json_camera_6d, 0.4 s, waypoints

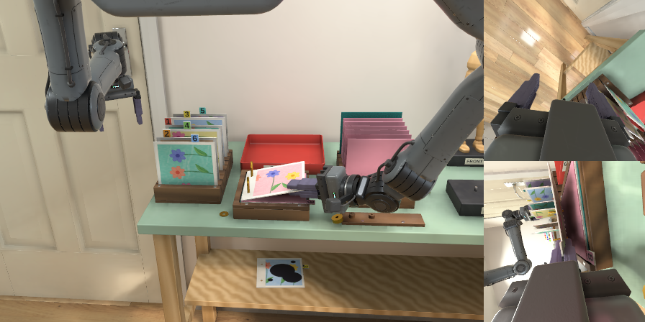R 122 61 1106, -83 -2 56, 25 88 40, 6. L -333 -106 1316, 4 90 43, 92 -20 34, 94. Base. Camera 599, -4 -90 -43
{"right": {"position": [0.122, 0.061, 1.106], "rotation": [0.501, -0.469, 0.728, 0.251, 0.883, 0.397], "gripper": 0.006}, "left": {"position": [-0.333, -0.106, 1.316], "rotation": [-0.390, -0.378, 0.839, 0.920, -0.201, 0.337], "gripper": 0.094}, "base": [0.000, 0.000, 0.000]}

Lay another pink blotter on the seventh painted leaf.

{"right": {"position": [0.122, 0.061, 1.106], "rotation": [0.503, -0.468, 0.727, 0.251, 0.883, 0.396], "gripper": 0.021}, "left": {"position": [-0.333, -0.106, 1.316], "rotation": [-0.390, -0.378, 0.839, 0.920, -0.201, 0.337], "gripper": 0.094}, "base": [0.000, 0.000, 0.000]}
